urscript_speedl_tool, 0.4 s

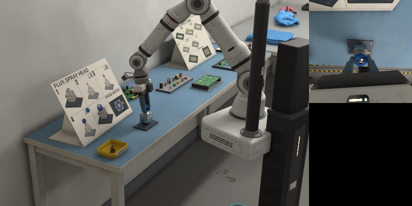R -42 824 1935, 14 99 -5, 38 -1 92, 38. Camera 918, 0 38 92, 100 0 0

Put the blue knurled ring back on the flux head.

speedl(in_tool([-0.001, 0.000, -0.010, 0.00, 0.00, 0.00]), a=5)
rq_move(255)
